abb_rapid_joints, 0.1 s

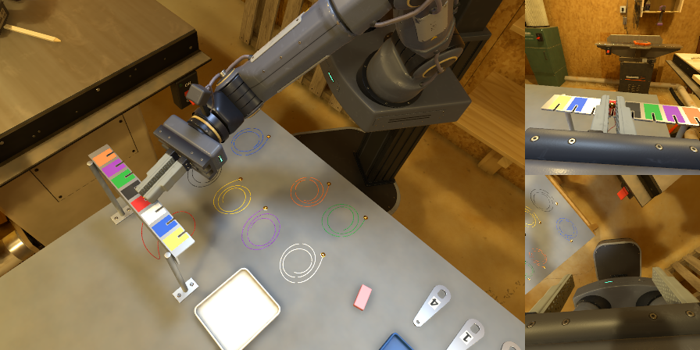R joints -54 27 -11 73 -10 95 44, 377 25 373, 0 0 -100, 0 -100 0, 110. L joints 13 36 0 102 -144 57 -43, 624 449 215, 74 65 -18, 65 -76 -8, 9. Torso joints 514. Camera 526 744 700, -14 -52 -84, -98 18 5
T_ROB_R: MoveAbsJ [-53.6,26.6,-10.9,72.8,-9.6,94.9,43.7], vmax, fine, tool0;
T_ROB_R: g_MoveTo 110.0;
T_ROB_L: MoveAbsJ [13.1,35.7,0.2,101.7,-144.2,56.9,-43.1], vmax, fine, tool0;
T_ROB_L: g_MoveTo 8.8;
Set_torso [513.8];

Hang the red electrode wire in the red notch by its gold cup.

T_ROB_L: g_MoveTo 33.8;
